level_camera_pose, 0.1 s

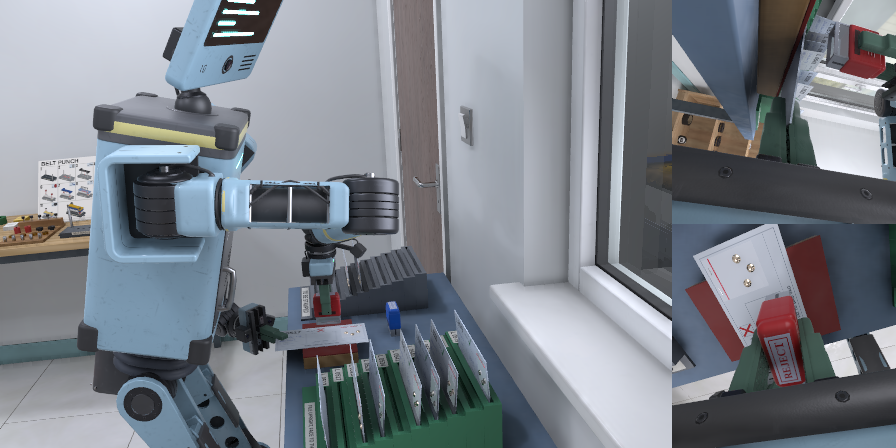R -67 562 1313, 0 100 1, -6 1 -100, 26. L -181 649 1346, 75 1 -66, 1 -100 0, 0. Base. Camera 681, -2 27 96, 100 8 0
R483641578500600501494501400026 L455662587575501434501400500000 B500500500

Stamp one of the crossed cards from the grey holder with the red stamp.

R481642580500600501499501400000
